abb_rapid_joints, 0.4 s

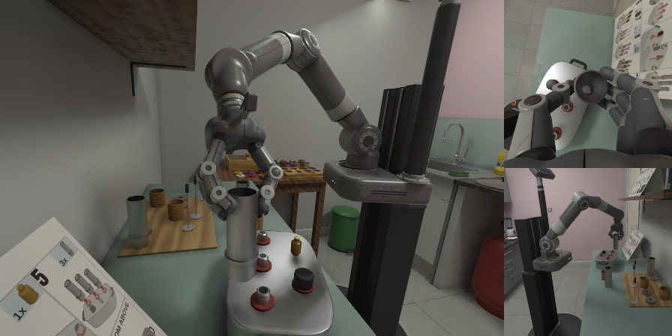R joints -5 39 50 90 -9 53 7, 465 529 268, -17 56 -81, 94 33 3, 46, tips 0 -33 176, 30 28 177, 0 36 179, -30 28 177. Torso joints 742. Base. Camera 446 896 419, 2 -97 -24, -100 -3 4
MoveAbsJ [-4.9,38.5,50.2,89.6,-9.5,53.4,6.9], vmax, fine, tool0;
g_MoveTo 45.8;
Set_thumb [0.0,-32.9,175.9];
Set_index [30.3,27.7,177.1];
Set_middle [0.0,36.2,179.0];
Set_ring [-30.3,27.5,177.2];
Set_torso [742.3];
Set_base [0.0,0.0,0.0];

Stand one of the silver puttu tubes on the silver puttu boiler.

MoveAbsJ [-7.4,36.0,50.8,93.3,-7.4,49.4,11.1], vmax, fine, tool0;
g_MoveTo 30.8;
Set_thumb [0.0,-23.6,173.5];
Set_index [30.3,27.1,176.9];
Set_middle [0.0,22.4,176.3];
Set_ring [-30.3,26.7,176.9];
